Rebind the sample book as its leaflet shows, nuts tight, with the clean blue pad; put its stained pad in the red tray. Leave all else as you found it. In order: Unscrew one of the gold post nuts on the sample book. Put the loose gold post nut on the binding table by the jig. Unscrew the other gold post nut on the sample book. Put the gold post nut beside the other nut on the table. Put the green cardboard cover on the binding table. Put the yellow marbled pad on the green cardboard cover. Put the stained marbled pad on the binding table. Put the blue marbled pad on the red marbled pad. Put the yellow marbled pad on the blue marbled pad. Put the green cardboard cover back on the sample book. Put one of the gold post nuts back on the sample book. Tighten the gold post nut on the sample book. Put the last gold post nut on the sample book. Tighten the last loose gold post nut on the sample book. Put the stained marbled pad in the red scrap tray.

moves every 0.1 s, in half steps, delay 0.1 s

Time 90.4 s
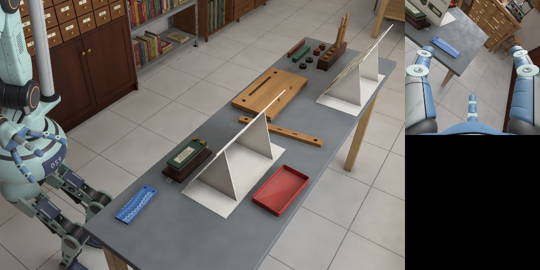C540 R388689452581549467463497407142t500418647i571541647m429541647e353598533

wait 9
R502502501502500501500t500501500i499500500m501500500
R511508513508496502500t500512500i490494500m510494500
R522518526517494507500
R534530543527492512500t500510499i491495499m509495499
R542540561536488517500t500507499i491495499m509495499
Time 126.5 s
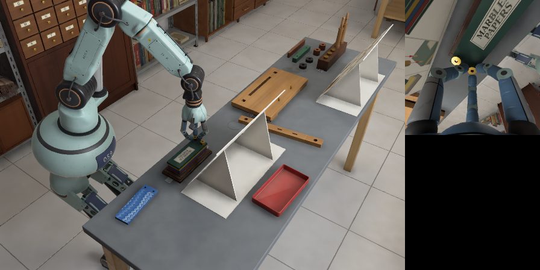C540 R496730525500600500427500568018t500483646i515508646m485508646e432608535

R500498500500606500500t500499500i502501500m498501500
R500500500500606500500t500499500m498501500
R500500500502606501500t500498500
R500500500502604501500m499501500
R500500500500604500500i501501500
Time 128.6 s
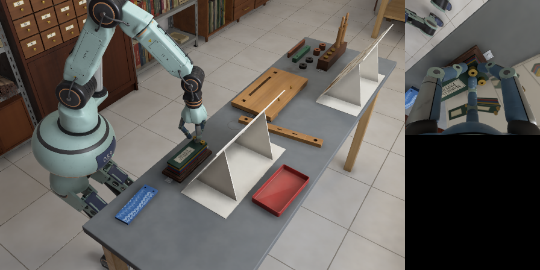C540 R496732525500600500598500482020t500482646i516509646m484509646e434609535

Rt500504500i497498500m504498500
Ri497498501m499500500
Rt500499500i500501500m501499499
Rt500502499i496498498m506497497
Rt500506497i492496495m510494495
R500500500500494500500t500503498i495497497m507496497
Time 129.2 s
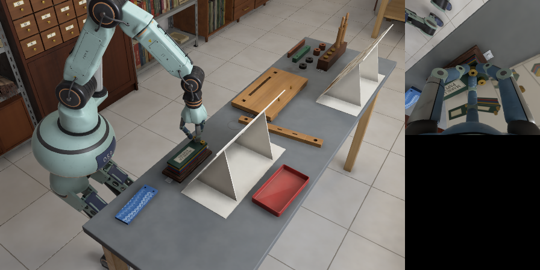C540 R496732525500600500598500482014t500486646i513508646m486508646e434609535

R500500500500454500500t500503498i495497497m507496496
R500500500500410500500t500504498i494497497m508495496
R500498500500390500500t500506497i493496496m510496495
R500498500500388500500i492496496m511495495
R500498500498386499500t500507497i491495495m513495494
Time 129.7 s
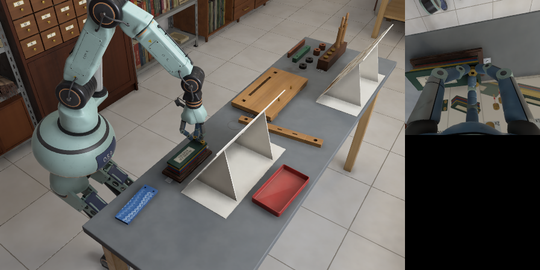C540 R496732525500600500589500546013t500486645i512507645m486507646e434609535

R500498500498386499500t500508497
R499498502500386500500
R502500501500386500500m513494493
R502500501500386500500t500508496
R499498502500386500500
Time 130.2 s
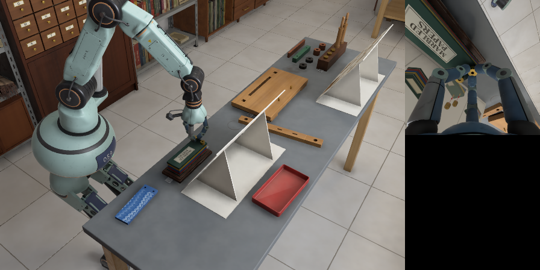C540 R496732525500600500503500600012t500486646i513506645m487507646e434609535

R499498502500386500500
R499500502498386499500
R499500502498384499500
R499500502500394500500
R500500500500434500500
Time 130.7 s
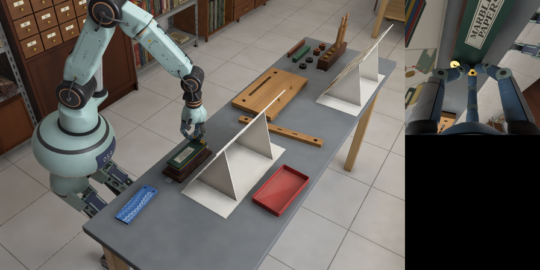C540 R496731525500600500414500552012t500486646i513506645m488507646e433609535

R500500500500474500500
Rt500506497i491498496m510494495
Rt500505498i493500498m508495496
hold
Ri493499497
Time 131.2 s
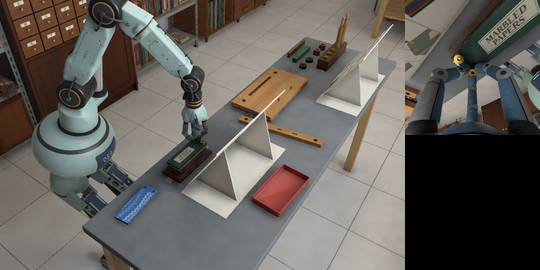C540 R496731525500600500406500533013t500486646i513507646m487507646e433609535

R499496502i493498497
hold
R500496500
R500494500
R500490500
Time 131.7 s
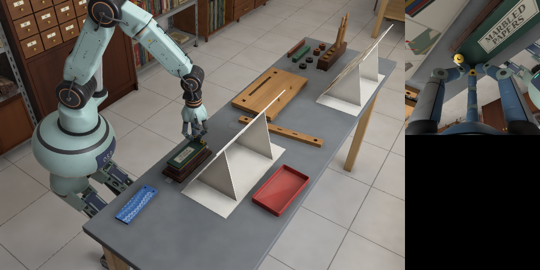C540 R496731525500600500406500534013t500486646i513507646m487507646e433608535

R500490500
R500490500
hold
hold
hold
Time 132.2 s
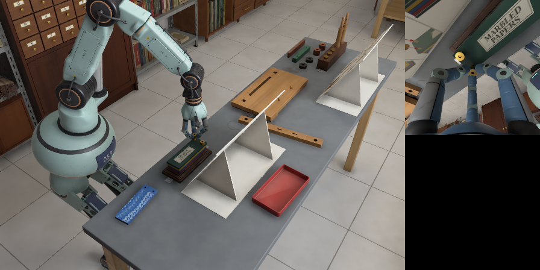C540 R496728525500600500406500534013t500486646i513507646m487507646e432608535

R502494505500522500500
R505488512500548500500
R507490520500576500500m510495495
R509496525500598500500t500507497i492497496m511495494
R511500526502608501500t500507496i490496495m512494493
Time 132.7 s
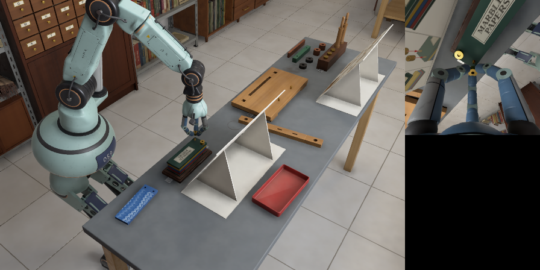C540 R497727528500600500429500570013t500487646i513507646m487507646e431608536

R511500526502610501500t500508496m513493493
R512500529500612500500
R512500529500612500500
R512500529502614501500
R510500528502614501500
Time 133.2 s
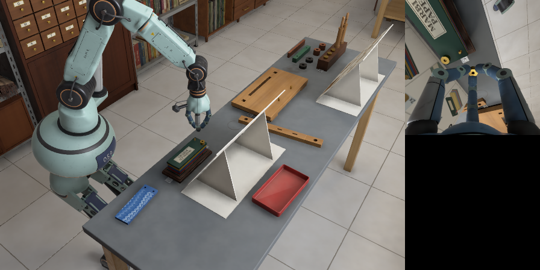C540 R500727536500600500524500597012t500487645i513507646m487508646e434608539

R510500528500614500500
R511504526500612500500
R513526527501610498500
R512550525501598498500
R508568515502564501500
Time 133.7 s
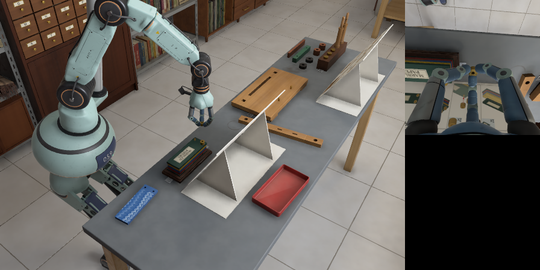C540 R503730543500600499596500529012t500487645i513507646m487508646e439611541

R502572508502530501500
R499558502501510498500
R498540499
R500520500
R500506500t500504498i493499497m509495495
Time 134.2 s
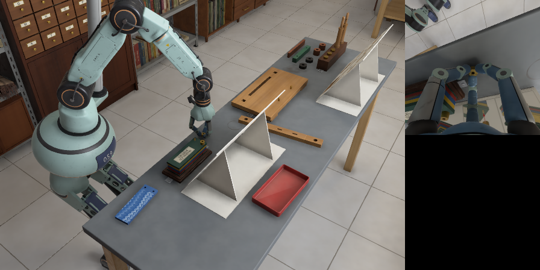C540 R504745545500600500600500508012t500487645i513507646m487508646e447617541

hold
hold
R500502500
R500506500
R500508500
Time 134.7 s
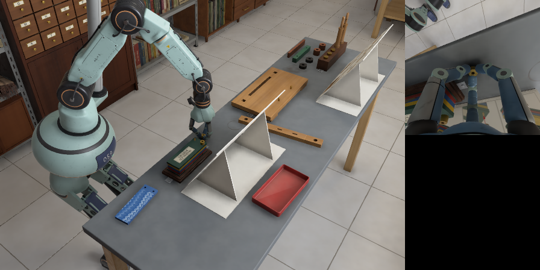C540 R504746545500600500600500508013t500487645i513508646m487508646e447617541

R500510500
R500510500
R500500500
Rt500505498i492497497m511495495
hold
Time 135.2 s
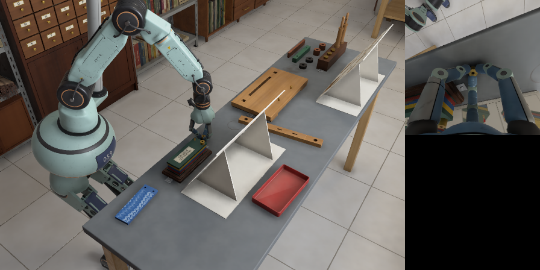C540 R504747545500600500600500508013t500487645i513508646m487508646e447618541

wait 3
Rt500504498i493498497m509495495
Rt500502499i497499499m504498498
Rt500499500i501500500m499500500
Rt500497500i503501500m498501500
Rt500495500i504503500m496502500
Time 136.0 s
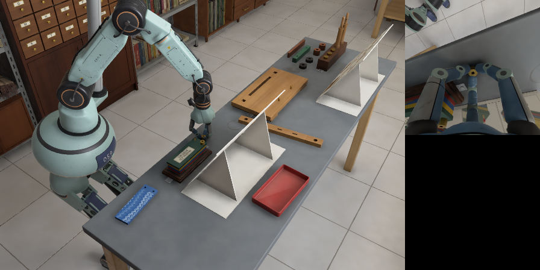C540 R504747545500600500600500508016t500485646i514508646m486508646e447618541

Rt500493500i505504500m495503500
Ri504503500m494504500
Rt500497501
R500498500
R500488500m500500501
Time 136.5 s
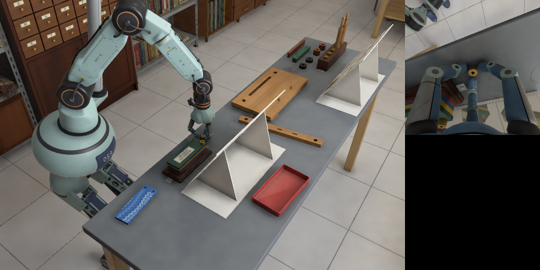C540 R504747545500600500600500508029t500479646i519511646m480512646e447618541

R500472500
R499448502
R497428501500502500500m501499500
R499418493500524500500
R500420487499550502500
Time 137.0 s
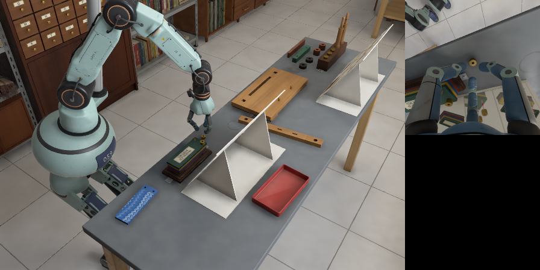C540 R504732544501600500600499501028t500478647i519511646m480511647e438611541

R500448479499576502500
R500478475500594500500
R502494471502604501500
R500500470502604501500
R500502470500604500500
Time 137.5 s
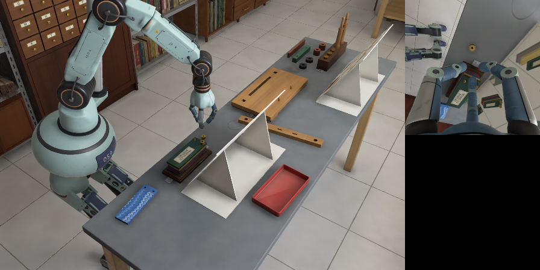C540 R504725537500600500566500425028t500478647i519511646m481511647e435609539

R499500472500604500500
R499500472500604500500
R500500470500604500500
R499500472500604500500
R499500472500604500500
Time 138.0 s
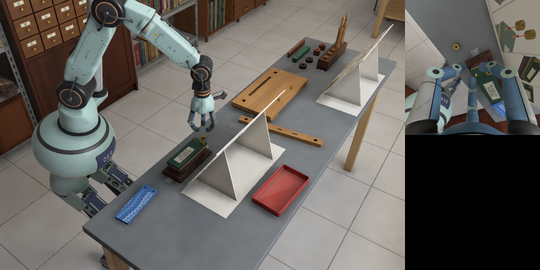C540 R504725530500600500474500403028t500478647i519511646m481511647e435609536

R499500472500604500500
R500500470500604500500
R500500470500604500500
R499502472499604502500
R499510477499590502500
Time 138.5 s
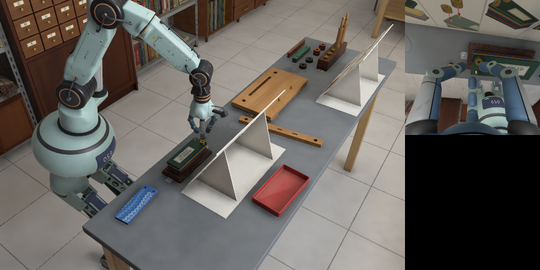C540 R504725522500600500406500467028t500478647i519511646m481511647e435610534

R501520482498570499500
R499526488498542499500
R500526496500516500500
R501524498
R500518500
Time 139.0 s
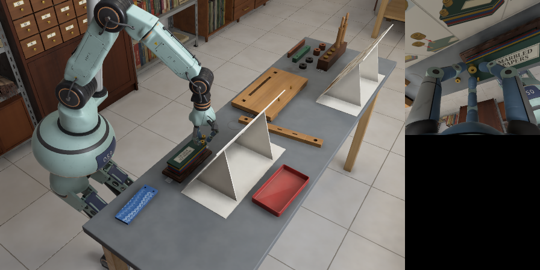C540 R504731519500600500400500501028t500478647i519511646m481511647e438612533

R500508500
hold
hold
R501500503t500505500i493496501m505497500
R500500504i492495501
Rt500505500i496497500m505497500
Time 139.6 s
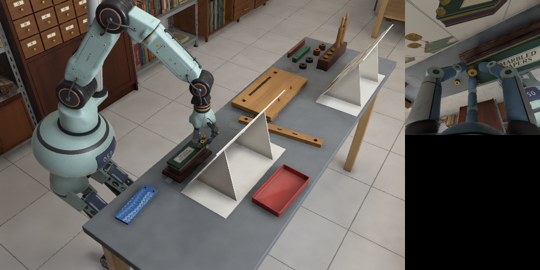C540 R504732519500600500400500501023t500481647i517510647m483510647e439613533

R499500502t500505500i496497499m505497500
Rt500502499i495497498m503498499
Rt500505497i491495495m507496496
Rt500507496i487493493m509495494
R500500500500496500500
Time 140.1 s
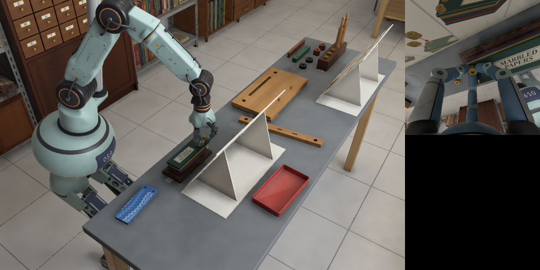C540 R503732520500600500400500501013t500486646i513507647m488507646e439613533

R500500500500484500500
R500500500500466500500
R500498500500444500500i489494494
R499498502500426500500
R499500502500408500500
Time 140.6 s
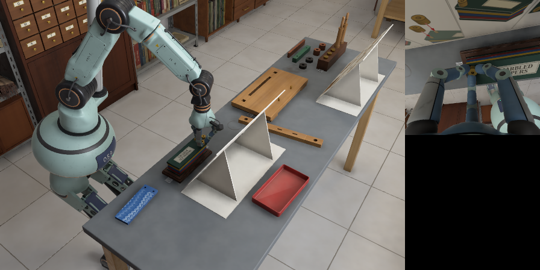C540 R503732520500600500408500462013t500486646i512508646m487506646e439613533

R499500502500396500500i490492494m510498495
R500498500500390500500t500508496i489490493m512497494
R500498500500388500500t500509496i487489492m513497494
R500498500500388500500t500509495i487488491m514497493
R502498501500386500500
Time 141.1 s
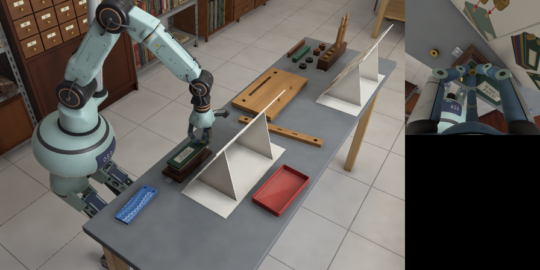C540 R503732520500600500483500401012t500486646i512508646m487505645e439612533

R502498501500388500500
R500498500500388500500i487487491
R500498500500388500500
R502498501500386500500
R502498501500388500500m514498494
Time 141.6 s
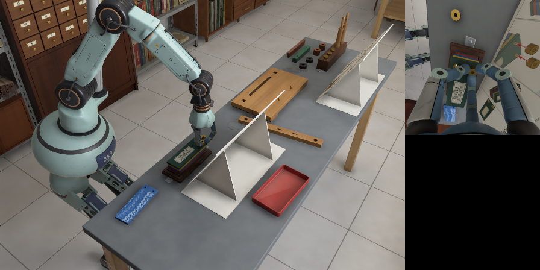C540 R503732520500600500577500436012t500486645i512507646m487505645e439613533

R502498501500388500500
R502498501500390500500
R502500501498388499500
R502500501498388499500
R499498502500388500500
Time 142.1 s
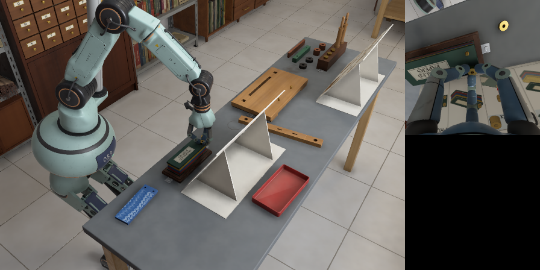C540 R503732519500600500593500535012t500485645i512506646m488505645e439612533

R499498502499388502500
R499500502499388502500
R500500500500388500500
R500498500500388500500
R500498500500388500500
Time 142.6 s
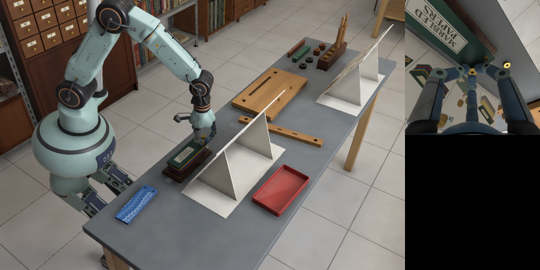C540 R503732520500600500515500599012t500485645i513506646m488506645e439613533

R500500500500388500500
R500500500498388499500
R500498500498388499500
R500498500500388500500
R500500500500394500500
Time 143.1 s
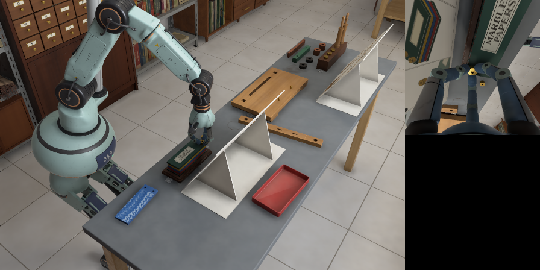C540 R503732520500600500423500563012t500486645i513506646m488506645e439613533

R500500500500434500500
R500498500500476500500
Rt500508497i487491492m510499495
Rt500506498i489492494m508501497
R500500500500502500500t500504498i492494495m506500497
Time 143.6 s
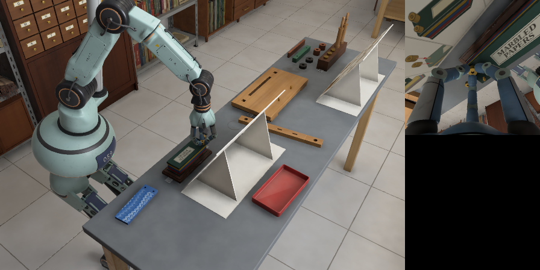C540 R503732520500600500407500538012t500485646i513506647m488507646e439613533

R500500500500512500500t500502499i497498498m502499499
R500500500500528500500t500499500i501500500m499499500
R500500500500564500500t500497500i502501500m497500500
R500500500500600500500t500496500i503502500m496501500
R500500500500614500500
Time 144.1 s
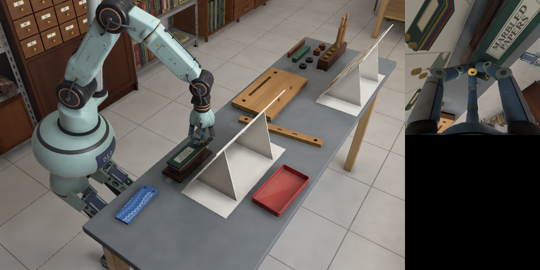C540 R503732520500600500434500575018t500482646i516507647m486508646e439613533

R500500500500620500500t500499500i502502500m498501500
R500500500500620500500t500499500i502502500m498501500
R500500500500618500500i501502500m498502501
R500500500500618500500t500499501i501502500
R500500500500618500500t500499501
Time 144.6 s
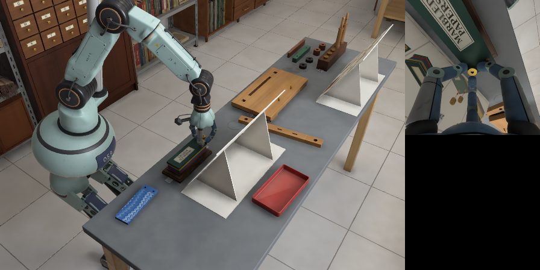C540 R503732520500600500537500593024t500480646i518510647m483510646e439612533

R500500500500620500500i500501500
R500500500501618498500
R500500500501620498500
R500500500502618501500
R500500500502618501500
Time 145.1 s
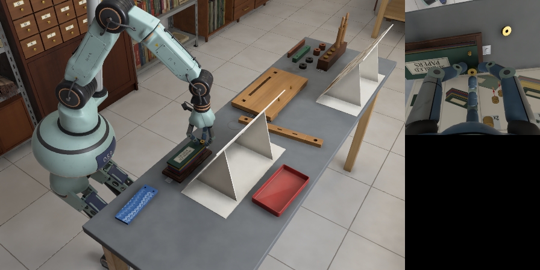C540 R503732520500600500600500507025t500479647i518510647m482510647e439612533

R500500500500620500500
R500500500500620500500
R500500500501620498500
R500500500501620498500
R500500500500618500500
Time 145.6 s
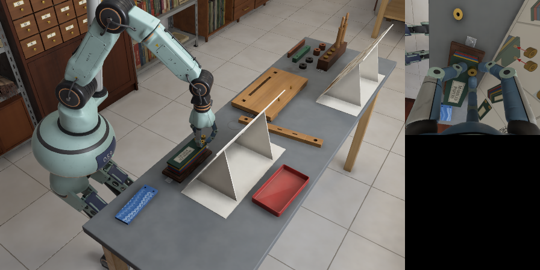C540 R504732520500600500549500413025t500479647i518510647m482510647e439612533

R500500500500618500500
R500500500500620500500
R500500500500620500500
R500500500500620500500
R500500500501620498500
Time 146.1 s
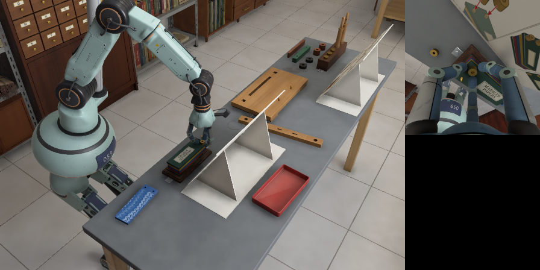C540 R503732520500600500444499417025t500479647i518510647m482510647e439613533

R500500500501620498500
R500500500500618500500
R500500500500610500500
R500500500500568500500
R500500500500526500500
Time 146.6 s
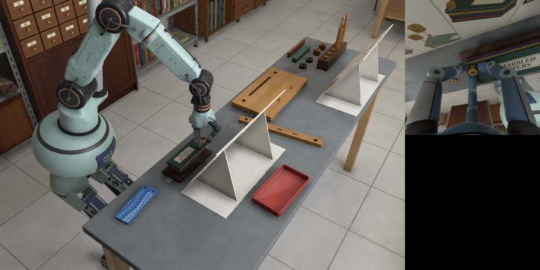C540 R504732520500600500400500499025t500479647i518510647m482510647e439612533

R500500500
hold
Rt500506500i495497500m504497500
hold
Rt500506500i495497500m505497500
Rt500502500m503499500
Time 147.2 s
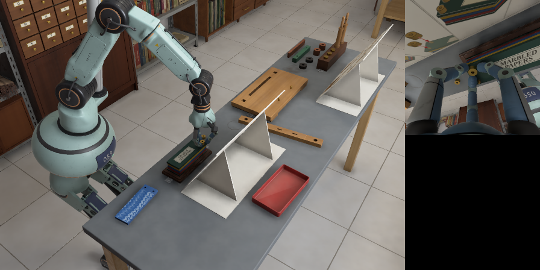C540 R504732520500600500400500501017t500485647i515508647m485508647e439612533

Rt500504498i495497497m505498497
Rt500507496i490494495m509495495
R500500500500492500500t500510495i487493493m512493493
R500498500500454500500i488493493
R500498500500412500500
R500498500500390500500
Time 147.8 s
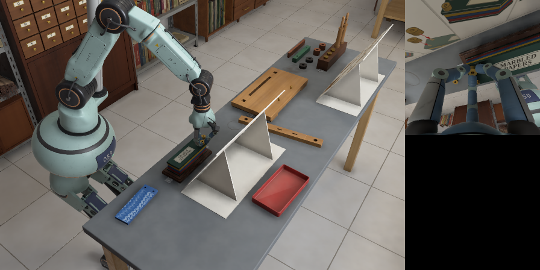C540 R503732520500600500403500477012t500487646i512508646m487507646e439612533

R500498500500388500500i490492494
R500498500500388500500
R500500500500388500500
R500500500500386500500
R500498500500386500500
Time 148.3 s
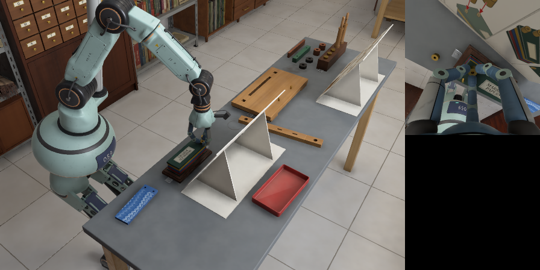C540 R503732520500600500471500404012t500487646i512508646m487507646e439612533

R500498500500386500500
R500498500500388500500
R500498500500388500500
R500498500498388499500
R500500500498386499500
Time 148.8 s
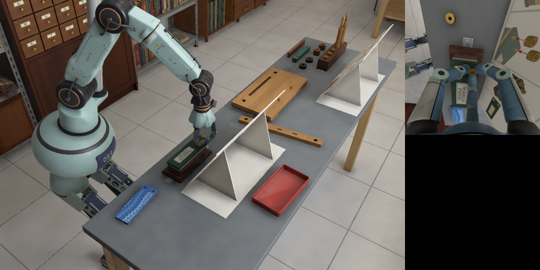C540 R503732520500600500569500428012t500487646i512508646m487507646e439612533

R500500500500386500500
R500498500499388502500
R500498500499388502500
R500500500500388500500i491491494m512495494
R500500500500386500500
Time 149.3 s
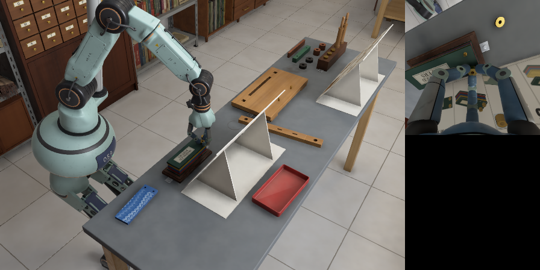C540 R503732519500600500597500525012t500486646i512508646m487507646e439612533

R499498502500386500500
R501498503500386500500
R500498500500386500500
R500500500498388499500
R500500500498386499500m510494494
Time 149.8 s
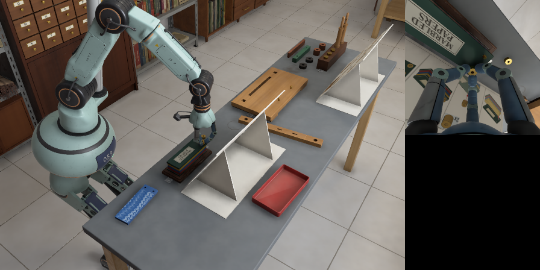C540 R503732519500600500526500597012t500486646i513507646m488507646e439612533

R499498502500388500500
R500498500500386500500
R500500500500388500500
R500500500498388499500
R500498500498394499500
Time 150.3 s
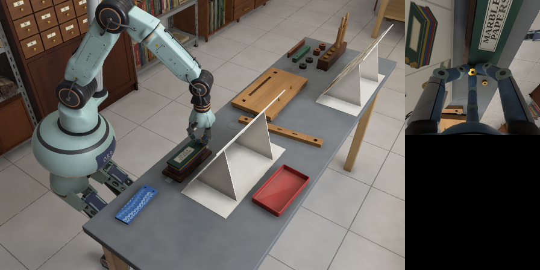C540 R503732520500600500429500570012t500486646i513507646m488507646e439612533

R500498500500434500500
R500500500500476500500
hold
hold
R500498500500512500500t500507497i492495496m507495496
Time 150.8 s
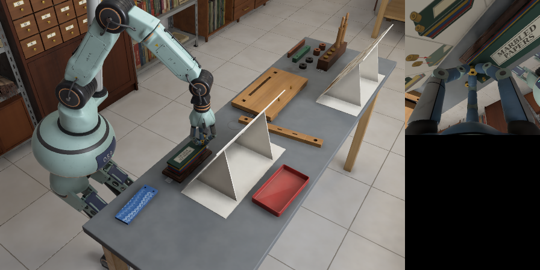C540 R503732520500600500407500536012t500486646i513507646m488507646e439612533

R500498500500528500500t500502499i497498499m503498499
R500500500500562500500t500499500i501501500m499501500
R500500500502594501500t500497500i502502500m497501500
R500500500502608501500t500495500i504503500m495502500
R500500500500610500500t500494499i504503499m495502500
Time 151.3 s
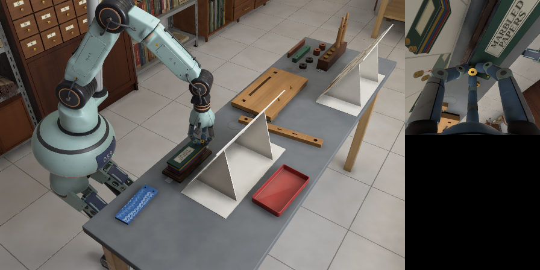C540 R504732520500600500439500580017t500483647i515508647m486508646e439612533

R500500500500610500500t500496500i503502500
R500500500500610500500
R500500500500610500500
R500500500500610500500
R500500500502610501500
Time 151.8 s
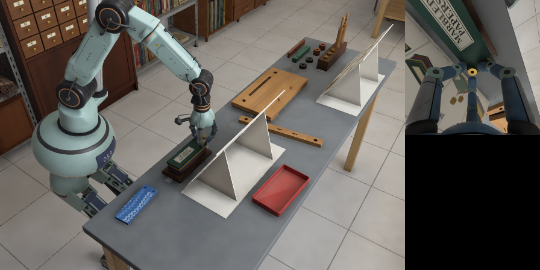C540 R504732520500600500537500593026t500479647i518510647m482510646e439612533

R500500500502610501500
R500500500500610500500
R500500500500612500500
R500500500500612500500
R500500500500610500500
